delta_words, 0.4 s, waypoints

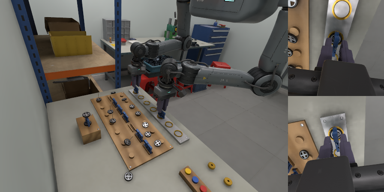R -10 425 794, 1 100 0, 85 -1 53, 18. L 125 428 576, 0 100 1, 85 -1 53, 18. Base. Camera 481, 5 53 84, 100 -9 0

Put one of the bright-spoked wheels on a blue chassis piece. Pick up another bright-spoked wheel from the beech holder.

R left 23 up 14 near 3 tipaway 0 open 22 L left 10 up 16 near 10 tipaway 2 cw 2 open 22 B500500500
